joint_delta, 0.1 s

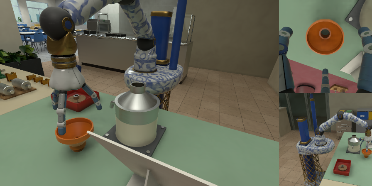R joints -4 47 -4 71 3 62 -90, 633 21 143, 0 0 -100, 0 100 0, 142, tips 0 -82 147, 71 41 147, -71 41 147. Torso joints 554. Base. Camera 893 372 400, -82 -39 -42, -45 89 4

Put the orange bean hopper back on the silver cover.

R501519502510499466501500t500501501i500500500m500500500 B500500500
